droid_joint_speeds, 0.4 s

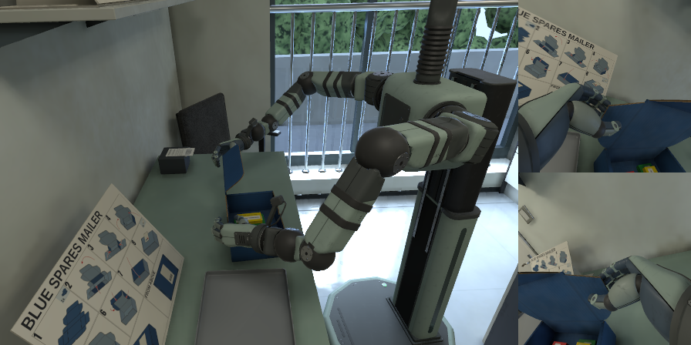R joints 87 55 59 88 -22 -8 -12, 616 -172 184, 18 95 -26, 98 -19 0, 28, tips 12 18 104, 17 58 106, 4 59 105, -10 60 102. L joints 106 25 -1 80 -64 13 20, 618 164 184, 16 -95 -26, -99 -17 0, 30, tips 13 -18 105, 18 -61 105, 4 -60 105, -11 -60 102. Torso joints 733. Base. Camera 621 853 693, -10 -87 -48, -99 13 -2

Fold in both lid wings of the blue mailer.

[-0.01, -0.05, 0.00, 0.00, -0.01, 0.05, 0.00, 0.81, 0.000, 0.010, 0.000, 0.000, -0.018, 0.000, 0.000, -0.015, 0.000, 0.000, -0.015, 0.000, -0.02, -0.03, 0.03, 0.01, 0.03, 0.04, -0.01, 0.79, 0.000, -0.016, -0.002, 0.000, 0.014, 0.000, 0.000, 0.016, 0.000, 0.000, 0.015, 0.000, 0.000, 0.000, 0.000, 0.000]
